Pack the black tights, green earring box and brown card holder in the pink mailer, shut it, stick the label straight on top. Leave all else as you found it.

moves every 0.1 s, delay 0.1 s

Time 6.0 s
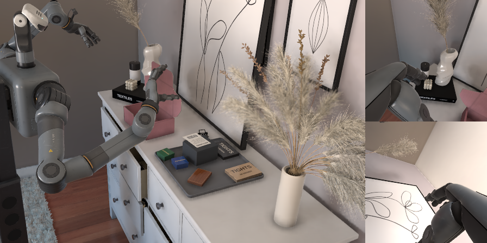C527 R493644615574503568456427552096t517487622i529606623m506607625r482607621e389683524 L394641745560579485484494402096t517513622i529394623m506393625r482393621e275661741

R484527559487499524500
R487530560488503526500
R489532558488506527500
R492534556489509528500
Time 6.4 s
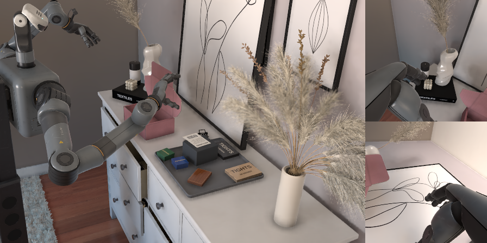C527 R500661633571545555494426567096t517487622i529606623m506607625r482607621e402674525 L394641745560579485484494402096t517513622i529394623m506393625r482393621e275661741

R496536554490512528500
R500537551491514528500e563485542
R503537548491516528500e560487549
R504536547492517528500e555492556
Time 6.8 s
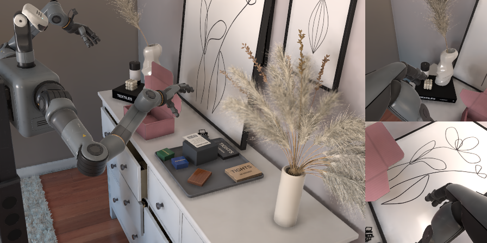C527 R508679648555577532543442569096t517487622i529606623m506607625r482607621e424673539 L394641745560579485484493402096t517513622i529394623m506393625r482393621e275661741

R504534546493516526500
R501529543494513523500
R496521538495509518500
R490510526497503510500
